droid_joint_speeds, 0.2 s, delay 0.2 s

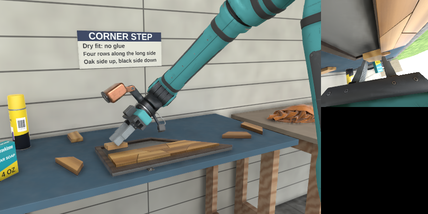R joints -32 7 119 61 62 -110, 489 476 57, -32 72 -62, -94 -33 10, 42. Camera -312 429 325, 97 -12 -20, -12 -99 -1

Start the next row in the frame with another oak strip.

[0.00, 0.02, 0.02, 0.02, -0.02, -0.04, 0.73]
